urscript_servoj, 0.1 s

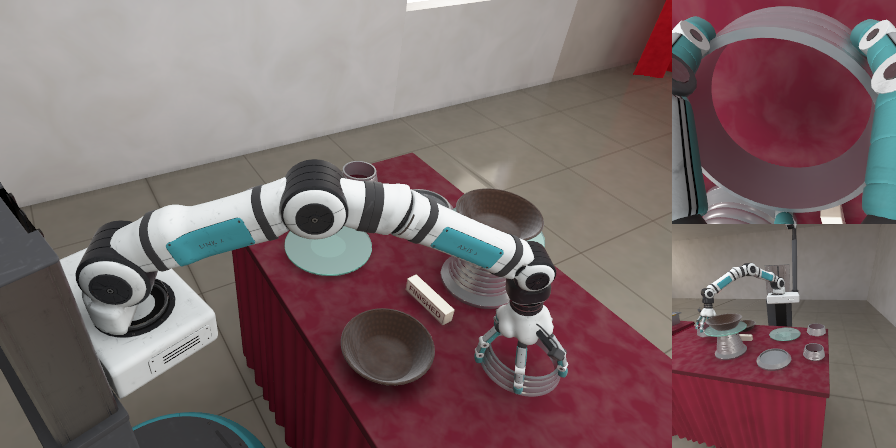R joints 42 60 55 0 53 -141, 622 -512 92, 15 -14 -98, -15 98 -16, 152, tips 0 -83 148, 78 -25 148, 50 67 147, -50 68 147, -82 -27 148. Torso joints 625. Base. Camera -136 -689 945, 56 54 -63, 72 -69 5
servoj([0.7378, 1.0427, 0.9652, -0.0062, 0.9278, -2.4692])
rq_move(10)
set_thumb([0.000, -0.083, 0.148])
set_index([0.078, -0.025, 0.148])
set_middle([0.050, 0.067, 0.147])
set_ring([-0.050, 0.068, 0.147])
set_little([-0.082, -0.027, 0.148])
set_torso([0.625])
set_base([0.000, 0.000, 0.0000])

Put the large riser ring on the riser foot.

servoj([0.6960, 0.8990, 1.1495, -0.0170, 0.8971, -2.4068])
rq_move(34)
set_thumb([0.000, -0.046, 0.151])
set_index([0.024, -0.005, 0.145])
set_middle([0.011, 0.020, 0.144])
set_ring([-0.013, 0.018, 0.143])
set_little([-0.026, -0.007, 0.149])
